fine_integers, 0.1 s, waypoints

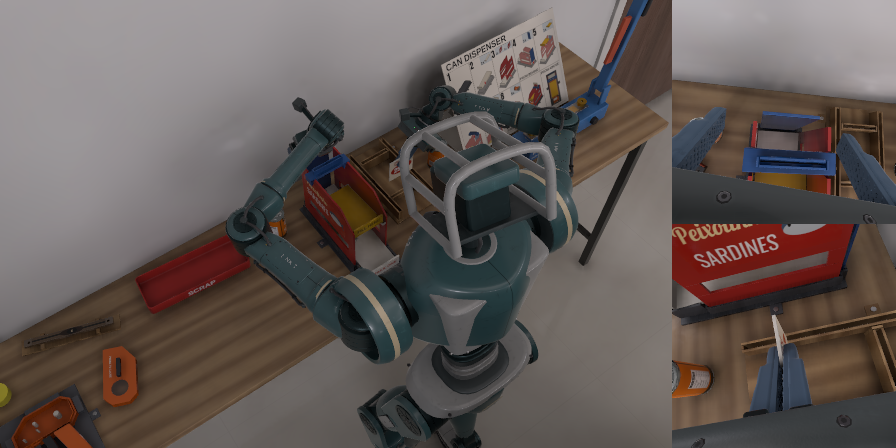R 497 -214 148, 0 63 -78, 100 0 1, 2. L 583 5 287, 55 -9 -83, -13 -99 3, 104. Base. Camera -443 569 1582, 50 -30 -82, -56 -83 -4
49684,-21446,14791,-18294,-18311,-6529,208,58270,529,28694,29417,-1780,8883,10407,0,0,0

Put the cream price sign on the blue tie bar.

50811,-19794,20791,-18308,-18305,-6428,27,62477,4922,29694,27516,-4713,9621,10067,14,6,-2
